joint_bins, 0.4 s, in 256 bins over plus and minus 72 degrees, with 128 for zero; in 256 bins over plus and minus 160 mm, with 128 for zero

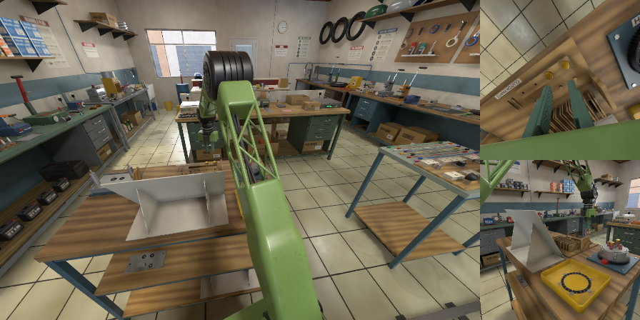R joints 0 38 87 0 56 33, 924 6 117, 0 0 -100, -54 -84 0, 28. Torso joints 540. Base. Head -22 32. Camera 23 161 623, 78 -31 -54, -37 -93 0

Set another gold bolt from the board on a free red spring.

125 133 129 127 122 75 68 128 128 128 128 128 128
